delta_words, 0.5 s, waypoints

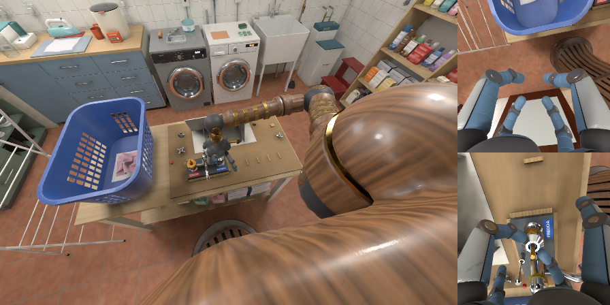R -53 752 429, 2 100 0, -63 2 -77, 38, tips 0 -32 163, 116 0 177, 0 25 163, -115 0 177. L -587 351 17, 0 100 0, 67 0 74, 60, tips 0 40 178, 40 0 178, 0 -40 179, -40 0 178. Base. Head -28 58. Camera 1657, 0 85 52, 100 0 0

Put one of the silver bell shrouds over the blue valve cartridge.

R up 1 open 5t500497501i501500499m499503500r499500500 L right 0 open 1t500500500i500500500m500499500r500500500 B500500500
